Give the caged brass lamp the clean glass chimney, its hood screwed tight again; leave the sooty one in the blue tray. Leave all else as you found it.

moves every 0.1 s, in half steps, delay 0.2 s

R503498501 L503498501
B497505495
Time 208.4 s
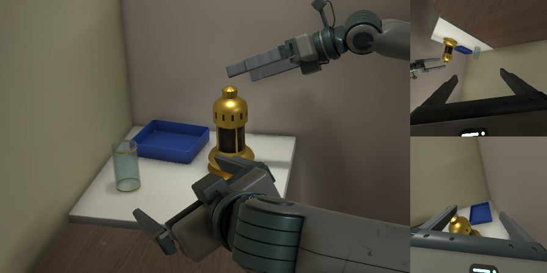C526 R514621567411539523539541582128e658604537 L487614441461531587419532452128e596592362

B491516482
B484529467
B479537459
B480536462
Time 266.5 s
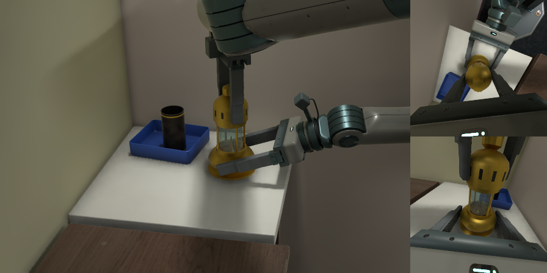C526 R504661547408535520522500598099e650631532 L508635546500600500527500404071e513557462

L501502497500660500500
L501502497500646500500
L501502497500604500500
hold
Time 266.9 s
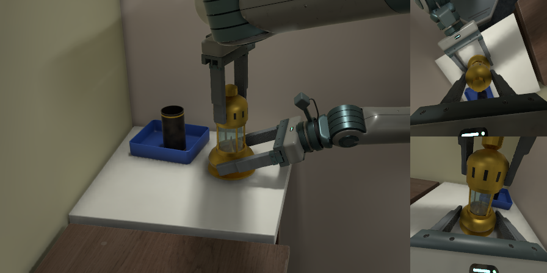C526 R504661547408535520522500598099e650631532 L508635546500600500437500423071e512554462

hold
hold
hold
hold
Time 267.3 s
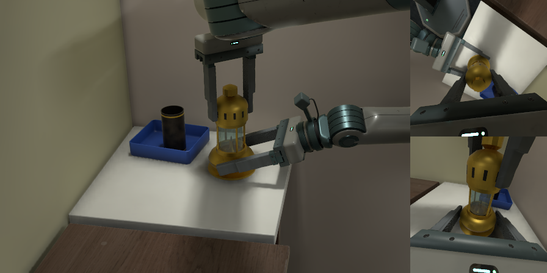C526 R504661547408535520522500598099e650631532 L508635546500600500410500457071e511553463

L501498497
hold
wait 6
L501498497500500500513
hold
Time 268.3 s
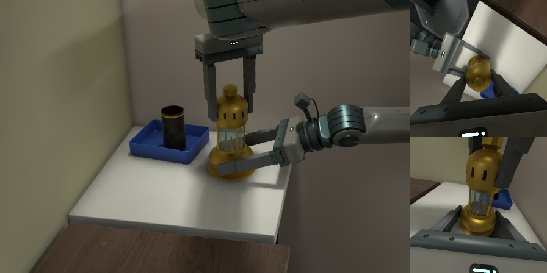C526 R504661547408535520522500598099e651631532 L508635546500600500409500458071e511553462

L501498497500498500500
L501498497500462500500
L501498497500416500500
L501498497500376500500
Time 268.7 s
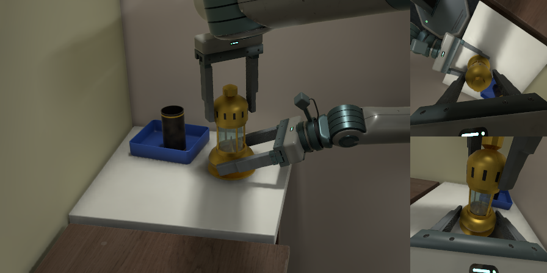C526 R504661547408535520522500598099e651631532 L508635546500600500409500458084e511553463

L501498497500356500500e504512501
L501498497500346500500
L501498497500344500500
L501498497500342500500
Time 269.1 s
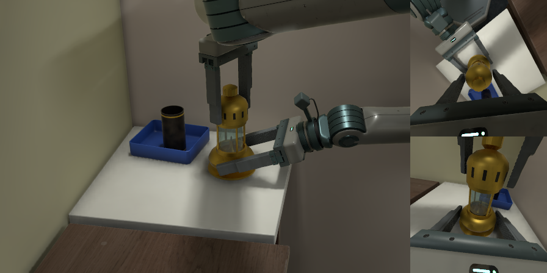C526 R504661547408535520522500598099e651631532 L508635546500600500443500418084e512554462

L501498497500342500500
L501498497498342501500
L501498497498342501500e510520499
L501498497500342500500
